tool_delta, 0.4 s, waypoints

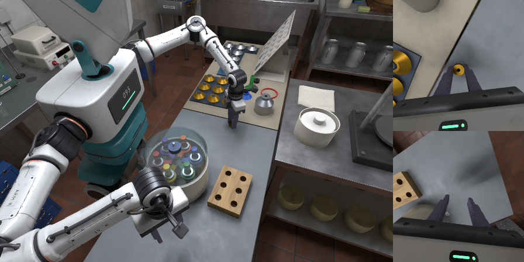R -105 650 215, 0 100 0, -84 0 -54, 55. L 143 777 763, -1 100 0, 29 1 -96, 33. Base. Camera 1654, -3 73 68, 100 4 0

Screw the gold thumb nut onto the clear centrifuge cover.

L425549391499500480487 B500500500
